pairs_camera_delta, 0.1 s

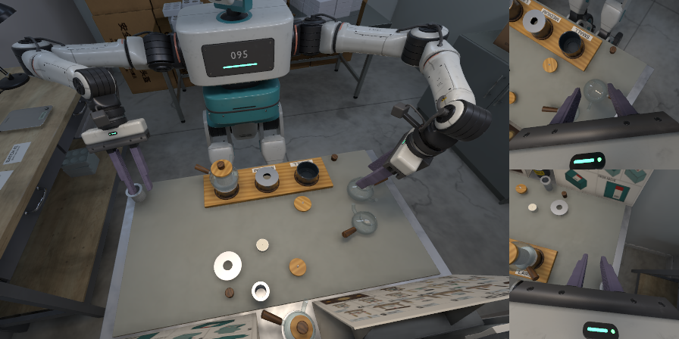R -297 46 610, 17 89 42, -96 25 -14, 31. L 317 16 653, -22 40 89, 66 -61 44, 66. Base. Camera 648, -4 -61 -79

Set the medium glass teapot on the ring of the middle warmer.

R: rotation rx=+0.0 ry=+0.1 rz=+0.1 | L: position x=+0 y=+5 z=+6 | base forward=+0 left=+0 turn_left=+0.0
